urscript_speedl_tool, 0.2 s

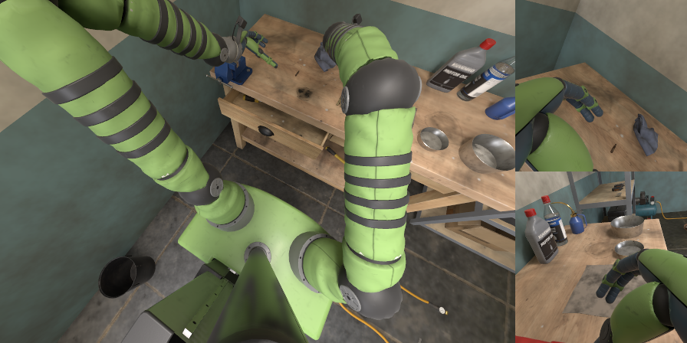R 419 504 637, 37 77 52, 83 -2 -55, 88, tips 15 -11 143, 23 92 144, 6 92 144. L 42 434 636, 82 53 20, 27 -5 -96, 118, tips 15 27 141, 23 -110 144, 6 -110 144. Camera 688, 0 93 36, 100 0 0

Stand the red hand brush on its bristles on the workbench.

halt
